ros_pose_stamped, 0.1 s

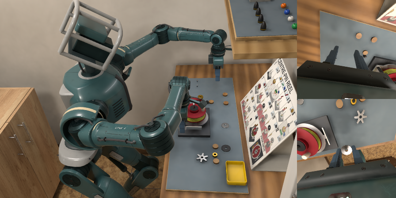R 376 -48 121, 0 0 -100, -1 -100 0, 32. L 532 347 104, -1 -1 -100, 0 -100 1, 50. Base. Camera 452 -965 976, -17 78 -60, 99 13 -11
right_pose: {position: {x: 0.3765, y: -0.0485, z: 0.1210}, orientation: {x: 1.000, y: -0.005, z: -0.001, w: 0.001}}
right_gripper: {position: 0.0325}
left_pose: {position: {x: 0.5318, y: 0.3473, z: 0.1038}, orientation: {x: 1.000, y: 0.002, z: -0.003, w: 0.005}}
left_gripper: {position: 0.0495}
base: {forward: 0.0000, left: 0.0000, turn_left: 0.000}

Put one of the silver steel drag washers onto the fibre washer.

right_pose: {position: {x: 0.3900, y: -0.0071, z: 0.1390}, orientation: {x: 1.000, y: -0.005, z: 0.001, w: -0.001}}
right_gripper: {position: 0.0226}
left_pose: {position: {x: 0.5318, y: 0.3473, z: 0.1037}, orientation: {x: 1.000, y: 0.002, z: -0.003, w: 0.005}}
base: {forward: -0.0002, left: -0.0002, turn_left: 0.000}
